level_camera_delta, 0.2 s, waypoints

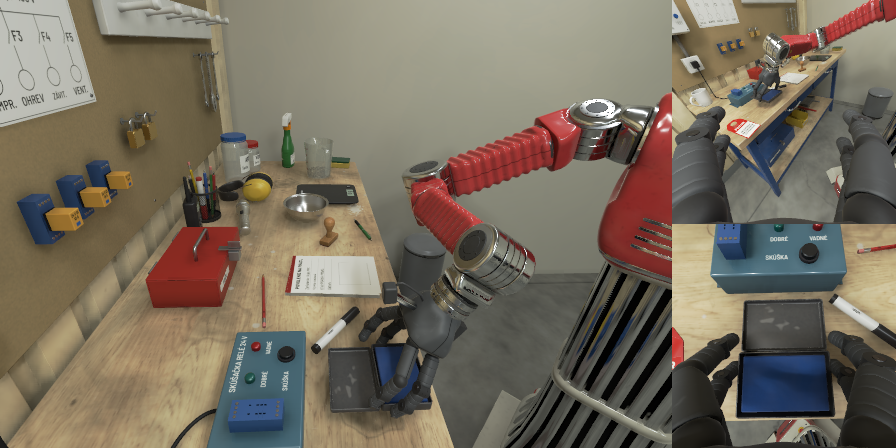R 78 436 357, -54 84 -2, -6 -1 100, 99, tips 18 -58 147, 18 58 147, -18 60 146, -18 -60 146. L 458 272 96, -65 26 71, 76 19 63, 126, tips 18 74 147, 18 -74 147, -18 -74 147, -18 74 147. Camera 498, 1 47 88, 100 -3 0

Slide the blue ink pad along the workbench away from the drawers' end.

R503525495499500500501t500500501i500500500m500473501r500527501 L500500501500500500500
